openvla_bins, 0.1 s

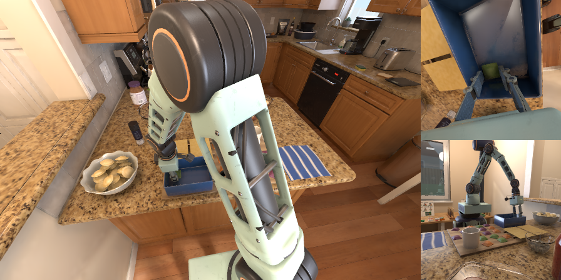R -157 146 710, -3 55 83, 16 83 -54, 44. Base. Camera 1553, 0 -73 -68

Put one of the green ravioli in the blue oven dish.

128 128 128 128 128 128 87 128 128 128
